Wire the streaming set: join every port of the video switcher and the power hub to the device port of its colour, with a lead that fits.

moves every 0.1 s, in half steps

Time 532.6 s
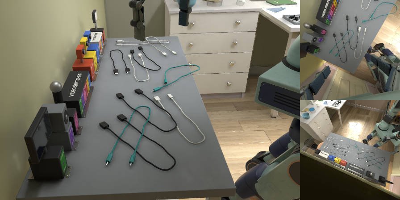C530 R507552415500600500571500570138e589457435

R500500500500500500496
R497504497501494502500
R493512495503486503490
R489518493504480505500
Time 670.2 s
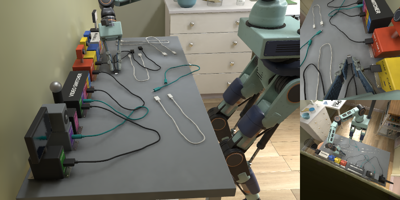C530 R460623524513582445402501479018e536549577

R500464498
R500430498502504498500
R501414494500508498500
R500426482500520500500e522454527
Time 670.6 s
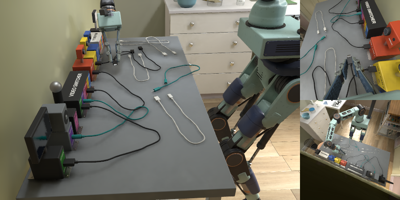C530 R460610523512583445402502482018e537540579

R500454470500532500500e531462537
R501478466498538500500e533468537
R501492466498538500500e530472530
R501500466500538500500e525474524
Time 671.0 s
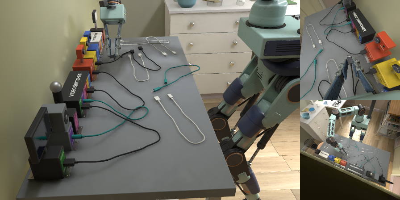C530 R460604516497583444400502509018e544533586

R499500465500538500500
R499500464500538502500
R501500466500538502500
R500500468500538500500
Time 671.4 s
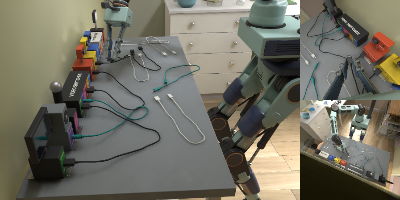C530 R460604508480583447407501537018e548524588

R501500466500538500500
R499500464500538500500
R499500464500538500500
R499500464500540498500
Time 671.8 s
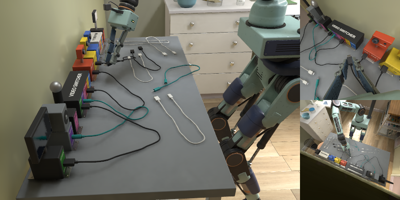C530 R460604501467582454419501559018e547508579

R501500464500540498500
R501502466502538500500
R501502466502538500500
R498498467500538500500
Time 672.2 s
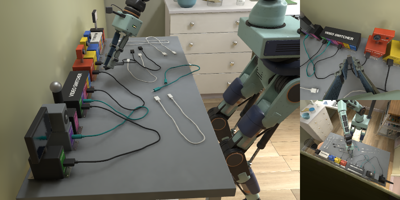C530 R460605492455583467442501582018e546488553

R498496471500536500500
R500500474502534498500
R498500471502534498500
R498500471502534500500
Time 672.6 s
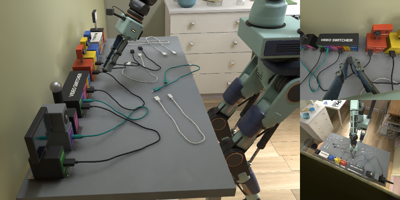C530 R460604486448583480465501594018e550480522

R496502469502536500500
R492510467502538500500
R484530472502534500500
R477548479502524500500
